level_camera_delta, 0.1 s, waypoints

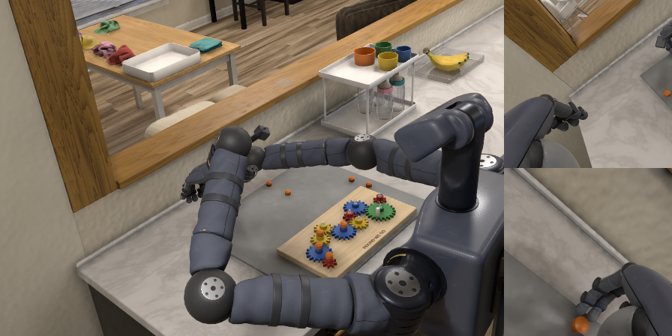R -170 1082 1562, 0 100 0, -76 0 65, 18, tips 15 29 124, 24 62 126, 6 63 125, -10 40 66, -21 39 60. L -159 789 1158, 0 100 0, 72 0 -69, 96, tips 15 12 123, 21 -106 124, 4 -106 125, -13 -107 122, -28 -104 102. Base. Camera 1109, -5 52 85, 100 10 0

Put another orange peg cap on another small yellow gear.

R500501500500500500492t500504500i500494500m500495500l500500500 L500500501500499500500 B501500500
